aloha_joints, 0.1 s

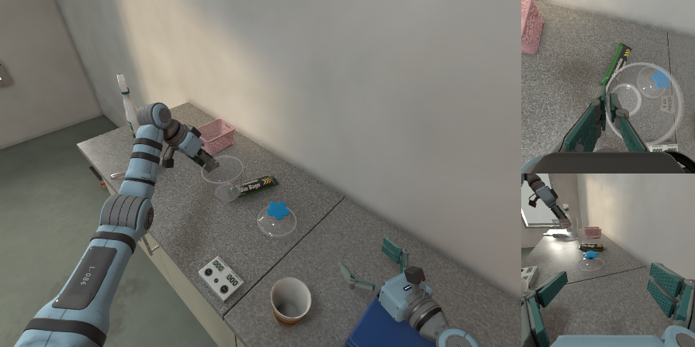R joints 55 -4 62 65 -75 120, 606 26 159, 37 91 -21, 93 -37 4, 120. L joints 81 43 42 33 -103 -21, 540 512 177, 51 -14 -85, 6 -98 20, 4. Torso joints 269. Camera 192 -27 707, 54 51 -67, 70 -71 3
[1.411, 0.743, 0.726, 0.580, -1.797, -0.364, 0.04, 0.964, -0.069, 1.080, 1.132, -1.307, 2.101, 1.00, 0.269]

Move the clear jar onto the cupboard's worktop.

[1.312, 0.849, 0.817, 0.641, -1.797, -0.316, 0.00, 0.963, -0.069, 1.083, 1.131, -1.307, 2.103, 1.00, 0.269]
